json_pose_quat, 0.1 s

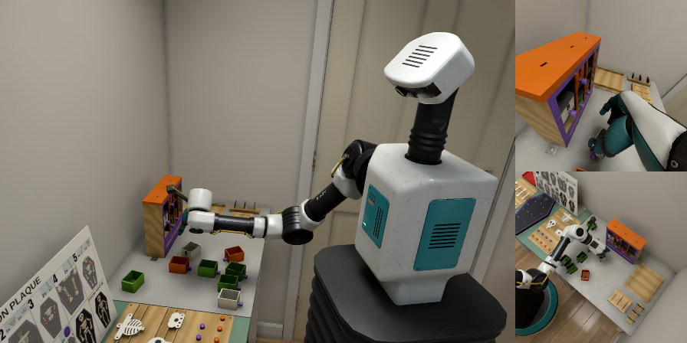R 465 -562 118, 39 -15 -91, -35 -94 0, 32, tips 15 14 124, 15 79 125, 6 44 74, -10 40 66, -22 39 60. Base. Camera 447 611 831, -18 -90 -39, -98 18 5
{"arm": {"position": [0.465, -0.562, 0.118], "rotation": [0.040, 0.961, -0.173, 0.212], "gripper": 0.032, "thumb": [0.015, 0.014, 0.124], "index": [0.015, 0.079, 0.125], "middle": [0.006, 0.044, 0.074], "ring": [-0.010, 0.040, 0.066], "little": [-0.022, 0.039, 0.060]}, "base": [0.000, 0.000, 0.000]}

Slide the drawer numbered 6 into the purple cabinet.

{"arm": {"position": [0.464, -0.514, 0.092], "rotation": [0.036, 0.964, -0.157, 0.213], "index": [0.015, 0.080, 0.125], "ring": [-0.010, 0.040, 0.065], "little": [-0.021, 0.039, 0.059]}, "base": [0.000, 0.000, -0.001]}
